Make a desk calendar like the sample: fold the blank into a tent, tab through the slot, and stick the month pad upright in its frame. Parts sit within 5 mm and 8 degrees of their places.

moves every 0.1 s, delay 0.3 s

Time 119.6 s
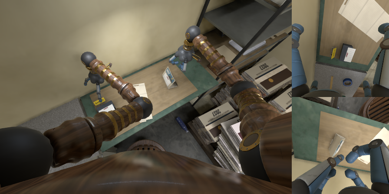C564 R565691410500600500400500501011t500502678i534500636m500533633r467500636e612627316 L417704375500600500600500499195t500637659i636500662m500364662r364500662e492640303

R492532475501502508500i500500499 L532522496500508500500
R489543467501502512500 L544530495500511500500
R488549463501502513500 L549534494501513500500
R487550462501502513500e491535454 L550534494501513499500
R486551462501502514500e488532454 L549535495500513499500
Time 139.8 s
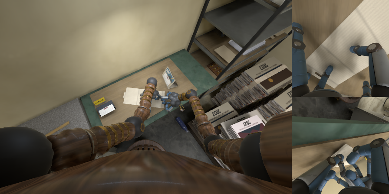C564 R538763363435576508425435510013t500501678i534500632m500534632r466500632e584668262 L509767377500600500401500510084t500554677i640500662m500450676r359500662e481657284

R491504501 Li501500499
R492506500
R493507499
R496508499501501500500
R497509499 Lr499500500
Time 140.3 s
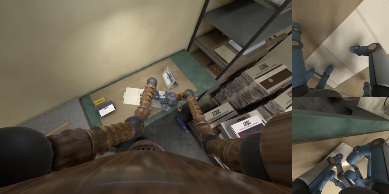C564 R533765364435576508425435510014t500500679i534500632m500534632r466500632e582668263 L509767377499600500401499510084t500554677i642500661m500450676r358500661e481657284

R498509499
R499508499
R499506499t500497501 Li501500500r499500499
R498504499t500492504
Rt500489506
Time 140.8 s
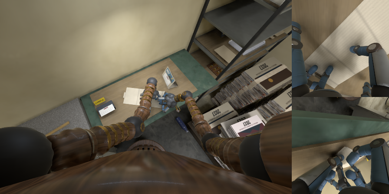C564 R532769364435575509425434510008t500507675i534500632m500534632r466500632e582668265 L509767377499600500401499510085t500554677i642500660m500450676r358500661e481656284

Rt500490506
Rt500488507
R498500499t500487507 Li500500499
R499495499t500486508 L497503497t500505501i501500499m500492502r497500497
R500490499t500485508e504500497 L497499497t500507501i503500498m500491502r496500496
R505485498499500498500t500486507 L499494500500501500500t500507501m501491502r495500496
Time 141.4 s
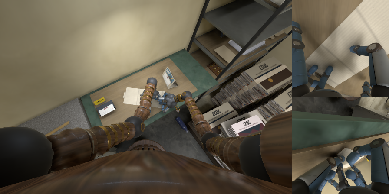C564 R532770364435575509425434510007t500508674i534500632m500534632r466500632e582668265 L509767377500600500401499510087t500555677i643500660m500448677r358500661e481656285

R511483496499500497500t500489505 L501492502i501500499m501493502
R519487495500500496500t500498501 L502495504500502500500m500497501
R525495494500499495500t500507497 L502502505500503501500i502500498m500499500r499500499
R522503495499499495500t500509496 L501507503i503500497
R515508497499500495500 L499508500
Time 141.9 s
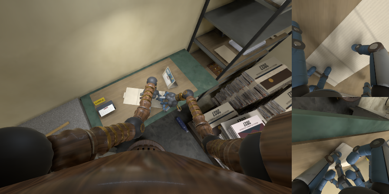C564 R536763363437578509423437511024t500491683i534500632m500534632r466500632e583669259 L509765377500600500401500511104t500562679i644500659m500438679r354500658e482656284

R507509498499500496500 L498509499
R501507498499500497500 L497509498
R499504499 L497509497i504500496m498498502
Lm497498502
R499500500 Lm497497502
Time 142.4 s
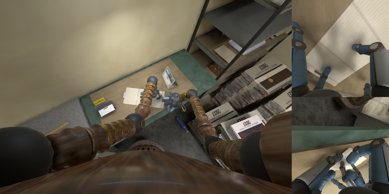C564 R545766362444583508418443511015t500499679i534500632m500534632r466500632e585668261 L510767379500600500401500514103t500562678i643500660m502439677r354500657e482655288

Lt500500501
Lm496497503
Lm496496503
R497499500 Lt500501501
R495500500
R494500500 Lm495495503
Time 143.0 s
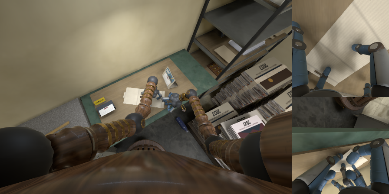C564 R545767363445583507418444511015t500499679i534500632m500534632r466500632e586668262 L510767380500600500401500514103t500562679i643500660m501439678r354500657e482655289

R494500500
R494499500 Lm495494503
R495498500
R495496500501500502500 Lm494493503
R495495500501500504500
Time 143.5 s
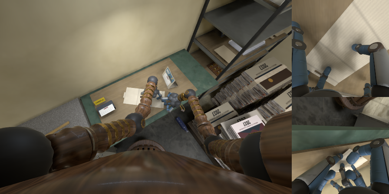C564 R543767363445583507418444511015t500499679i534500632m500534632r466500632e585668262 L510767380500600500401500514103t500562679i643500660m501440678r354500657e482655289

R496496500t500502499 Lm494492503
R496498500500500502500
Rt500504498 Lm494491503
Rt500505497 Lm493491503
Lm493490503
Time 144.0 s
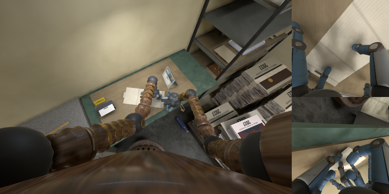C564 R541765363442581508420441511018t500497680i534500632m500534632r466500632e584668262 L510767380500600500401500514103t500562679i643500660m501440679r354500657e482655289

Rt500506497
Lm493489503
Rt500506497 L497510498
R496499500501500503500 Lm492489503
R496498500501500505500 Lm492488503
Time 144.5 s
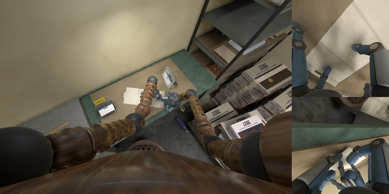C564 R542765363442581508420441511016t500498680i534500632m500534632r466500632e584668262 L510767380500600500401500514103t500562679i643500660m501440679r354500657e482655289

R495498500501500506500t500506497 Lm492488502
R495498501501500505500
R494497501t500505497 Lm492488502
R494497500 Lm492488502
R495498500 Lm491487502
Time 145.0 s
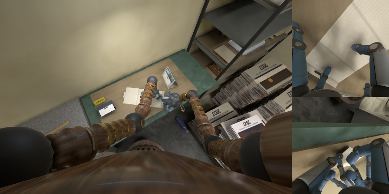C564 R541764363436576509424435511014t500501679i534500632m500534632r466500632e584668262 L510767380500600500401500514103t500561679i643500660m501439679r354500657e482655289

Rt500502498
Lt500503501
R498500500t500501499
Lt500504501
R495499500
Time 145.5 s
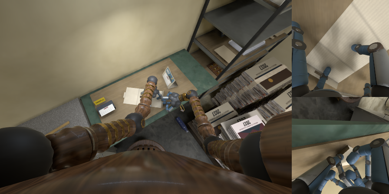C564 R540764363436576509425435510013t500502677i534500632m500534632r466500632e584668261 L510767380500600500401500515103t500561679i643500660m501438679r354500657e482655289

R492499501 Lm491487502
R490499501
R489499501 Lt500504500
R488500501t500499500
R488501501t500499501 Lt500498500i502500498m501503501r501500501
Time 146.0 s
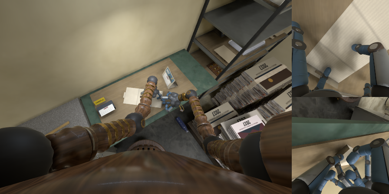C564 R538763364436576509425435510012t500503677i534500632m500534632r466500632e583669262 L510767380500600500401500514107t500562679i643500660m498435679r354500657e482654289

R489503501 Lt500491499i499500501m503515499r505500504
R491506500 Lt500482497i496500503m503528495r507500506
R493508500t500499501 Lt500473493i494500505m502542489r508500506
R495509500 Lt500480495i492500506m501534491r508500506
R497510499500500500500 Lt500495499i492500506m501508499r508500506
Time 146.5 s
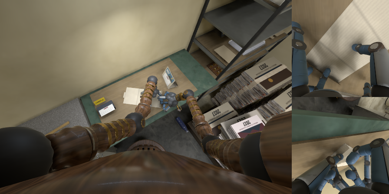C564 R533765364435576509425435510013t500502678i534500632m500534632r466500632e582669263 L510767380500600500401500514099t500557678i641500662m499438678r358500661e482654289

R498509499t500497501 Lt500506506i508500493m500485508r491500493
R499508498t500496502 Lt500516508i510500492m500478509
R498507498t500493504 Lt500523507i510500492m500473507
Rt500490506 Lt500529505i505500496m500468505
Lt500529503m500467504
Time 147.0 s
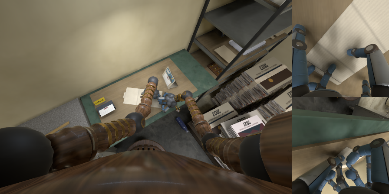C564 R532769364435575509425434510007t500508674i534500632m500534632r466500632e582668265 L510768379498600500401497514062t500543676i641500662m500462674r357500660e482654289

Lt500525502m500469503
Rt500486508 Lt500518501m500472503
Rt500485509 L495507495500500499500t500513500m500472502
Rt500483509 L489498492500500499500t500507499m500488503
Rt500482510 L482490490499500499500t500486498i499500501m500515499r502500502e494510482
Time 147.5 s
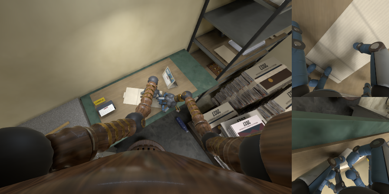C564 R532770365435575510425434510005t500510673i534500632m500534632r466500632e582668266 L510767380498600500401498514112t500571680i645500659m500439677r354500658e482654289

Rt500481510 L476485493500500499500t500468495i496500504m500544491r506500505e493509483
Rt500479511 L474486496500500499500t500462491i492500506m500553482r509500507e490508488
Rt500477512 L477490498t500503501i503500497m500488502r498500498
Rt500476512 L484494499t500517504
Rt500474513 L492497499
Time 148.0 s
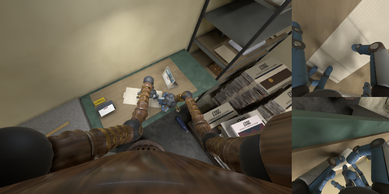C564 R532769364435575509426434510006t500509673i534500632m500534632r466500632e582668265 L501762377501600500401501514063t500548675i640500663m500465671r360500663e478660279

Rt500473513
Rt500471513
Rt500470514 Lr499500499
Rt500469514
Rt500471514
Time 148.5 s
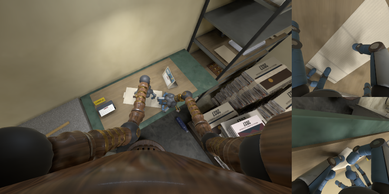C564 R532769364435575510426434510008t500507674i534500632m500534632r466500632e582668265 L497760377501600500401501514109t500565679i646500658m500436679r355500658e476661278

Rt500469514 L493501500500500499500t500494500m500506500
Rt500467514 L484502499t500488500m500512500
Rt500465515 L472503499500500498500t500488500
L462503499500500498500t500488500m500512500
Rt500465515 L456504498500500498500t500488495m500512497
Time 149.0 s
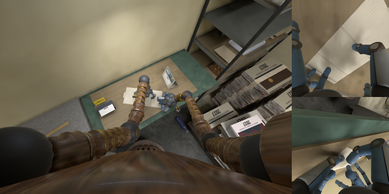C564 R532769365434575510426434510009t500506675i534500632m500534632r466500632e582668265 L493761377501600500401501514098t500559679i646500657m500441679r354500657e474662278

Rt500462515 L455505498500500498500t500488491m500511493e485505499
Rt500461515 L455505498499500498500t500490489m500510490e488503501
Rt500460515 L457504499500500498500t500489489m500511487e487503502
Rt500462515 L455505499500499498500t500489493m500512491
L456505499m500512495
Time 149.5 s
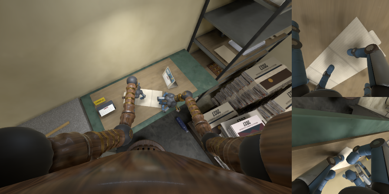C564 R532768365434575510426434510010t500505675i534500632m500534632r466500632e583668265 L471763377506600499401506514060t500539670i646500657m500460672r354500657e465665277

Rt500462516 L460506498500500499500t500496499m500510499
Rt500463515 L468509498500500499500t500498500m500505500
L479512499500500499500t500497500m500505500
Rt500464514 L491512500t500495500m500505500
Rt500466515 L498510500t500494500
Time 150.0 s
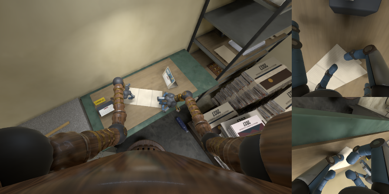C564 R532768365434575510426434510011t500504676i534500632m500534632r466500632e583668265 L449767376509600499401509513033t500528663i646500657m500475663r354500657e458666279

L501507500t500497499m500501499
Rt500467515 L502504499t500497498i498500502m500506496r502500502
Rt500468514 L506503499t500494497i493500506m500511493r507500506
Rt500467514 L509503498t500492495m500514491r507500506
Rt500465514 L510501498i492500506r508500506
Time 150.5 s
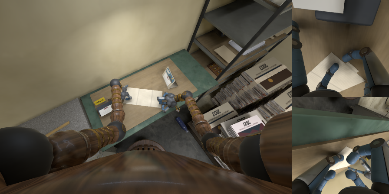C564 R532769365435575510426434510010t500504676i534500632m500534632r466500632e583668266 L446772376509600499401509514021t500521661i646500658m500480662r354500658e457666281

L509500498t500503504i505500496m500491506r495500496
Lt500505506i506499494r494500495
Li507499494r494499494
Rt500466515 Lt500504504i502500498r499500499
Rt500467514 Lt500505505
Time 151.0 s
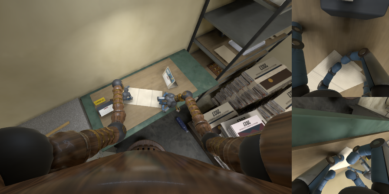C564 R532769365434575510426434510010t500504675i534500632m500534632r466500632e583668265 L450772376509600499401509514012t500516659i645500658m500484660r355500658e458666280

Rt500467514 L499501500i500501500r497500497e504499503
Rt500468514 L497498500t500506505i499500501r497500497e504499502
Rt500467514 L495496500t500507506i499500501
Rt500468514 L493497500
L493500500
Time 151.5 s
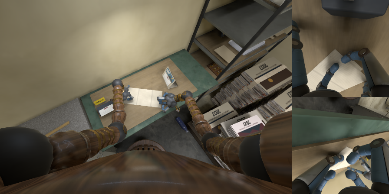C564 R532769365434575510426434510010t500505675i534500632m500534632r466500632e583668265 L450771376509600499401509514018t500518662i647500657m500480663r356500659e459666280

Rt500470514 L495504500t500500499
Rt500471514 L496506500t500500499
L497506500t500501501
hold
Rt500469513 L501504499
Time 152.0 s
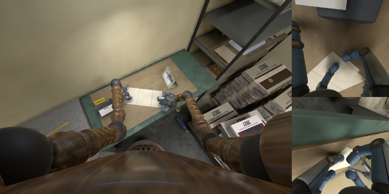C564 R532769365435575510426434510010t500505675i534500632m500534632r466500632e583668265 L447772376509600499401509514019t500519662i646500657m500480663r356500659e458666281

L503504499t500503504
L506504498t500504505
Rt500472513 L508504498
L509504498
Rt500473513 L509505498t500501504
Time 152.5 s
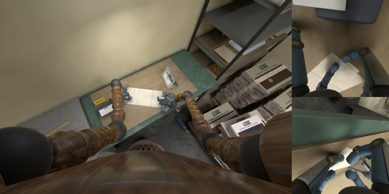C564 R533769365435575510426434510010t500505674i534500632m500534632r466500632e583668266 L447772377508600499401508513019t500520661i646500657m500480662r356500659e458666281

Rt500474513 L507506498
Rt500475513
Rt500476512 Lt500499503
Rt500474512 Lt500498503
Rt500471513 L505505498
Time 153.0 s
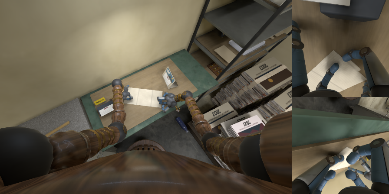C564 R533769365435575510426434510009t500506675i534500632m500534632r466500632e583668266 L449771377508600500401508513022t500522663i646500657m500480663r356500659e458666280

L505503498t500498503
Rt500472513 L504498498t500498502
L504493498
L504485498499500496500
L505476498499500492500t500495497
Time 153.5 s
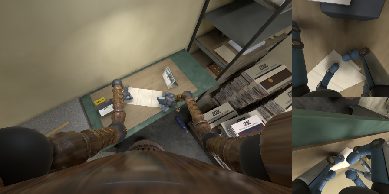C564 R533769365435575510426434510009t500506674i534500632m500534632r466500632e583668265 L449770376508600499401508513022t500522666i646500657m500480663r356500659e458666279

Rt500473513 L511469498499500491500t500494495e503500498
Rt500474513 L518464497499500492500t500493494e505500496
Rt500475513 L526464497499501493500t500492493e505500495
L532468495499501494500t500491493e506500495
Rt500476512 L539475495499501495500t500492494
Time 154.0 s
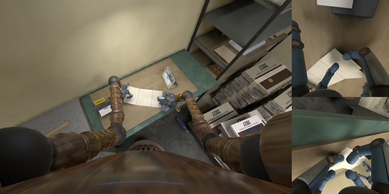C564 R533769365435575510425434510010t500505675i534500632m500534632r466500632e583668265 L453756375519598498403519513024t500524667i646500657m500480663r356500659e458667275

Rt500474512 L542481494t500496498
R496507498 L543487494t500501503
Rt500474511 L543492493499500499500t500504505
Rt500474512 L543499493499500497500t500506507e512498497
Rt500470513 L541507493499500494500t500507507e513497499
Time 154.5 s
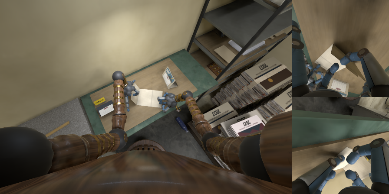C564 R533769365434575509426434510008t500507675i534500632m500534632r466500632e583668266 L472742373524597498404524514012t500512656i646500657m500480663r356500659e460668271

L539515494498500491500t500508508
Rt500468514 L538519494498500488500t500506505r498500498
L531524495499500487500
Rt500469514 L523531496499500487500r498501498
Rt500470514 L512531498499500489500r496500497
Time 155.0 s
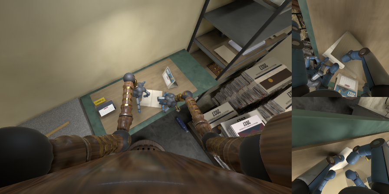C564 R532769365435575510426434510009t500505675i534500632m500534632r466500632e583668266 L495747370535593495407536513020t500520664i646500657m500480663r355499659e465667270

L500527500499499493500t500500499
Rt500471513 L491522501r498500498e502497511
Rt500468513 L487518500501500501500t500499499e501498508
Rt500468514 L488513500t500499499
L490509500500500502500
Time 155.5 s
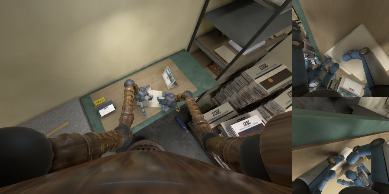C564 R532769365435575510426434510009t500506675i534500632m500534632r466500632e583668265 L501762369550586493414550511021t500521664i646500657m500480663r354500657e466665276

Rt500470514 L493508500500500502500
Lt500506504
Rt500469513 L498504499t500508505
Rt500468514 Lt500509506
Rt500467514 Lt500510506
